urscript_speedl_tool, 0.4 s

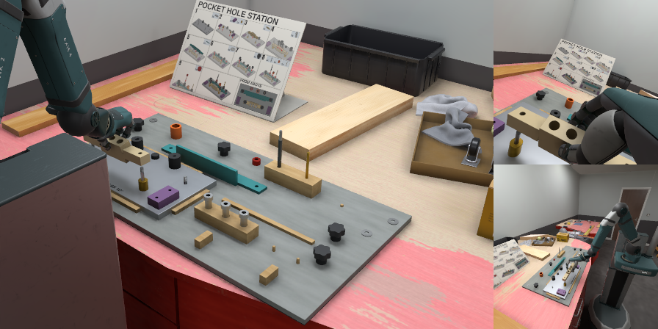R -299 651 1228, -19 88 44, 61 -25 76, 22, tips 15 28 124, 23 65 125, 6 65 125. Base. Camera 779, 1 50 87, 100 -1 0

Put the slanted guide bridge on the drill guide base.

speedl(in_tool([-0.003, -0.003, 0.006, 0.01, -0.01, -0.02]), a=5)
rq_move(235)
set_thumb([0.000, 0.000, 0.000])
set_index([0.000, 0.000, 0.000])
set_middle([0.000, 0.000, 0.000])
set_base([0.000, 0.000, 0.000])
